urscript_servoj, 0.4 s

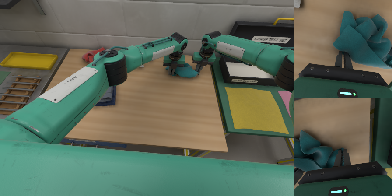R joints 80 26 -103 55 -87 69 -151, 751 -252 816, 1 2 -100, -1 -100 -2, 5. L joints 73 -11 -89 33 76 -78 45, 716 -90 818, 1 0 -100, -1 -100 0, 7. Torso joints 661. Base. Head 5 57. Camera 125 5 1438, 54 5 -84, 9 -100 0
servoj([1.3899, 0.4543, -1.7956, 0.9530, -1.5172, 1.2115, -2.6283]) # right
rq_move(243) # right
servoj([1.2739, -0.1948, -1.5518, 0.5737, 1.3346, -1.3613, 0.7853]) # left
rq_move(238) # left
set_torso([0.661])
set_base([0.000, 0.000, 0.0000])
set_head([0.0864, 0.9956])

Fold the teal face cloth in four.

servoj([1.3858, 0.4431, -1.8001, 0.9454, -1.5217, 1.2110, -2.6231]) # right
rq_move(241) # right
servoj([1.2697, -0.2170, -1.5508, 0.5372, 1.3339, -1.3576, 0.7710]) # left
rq_move(240) # left
set_base([0.000, 0.000, 0.0001])
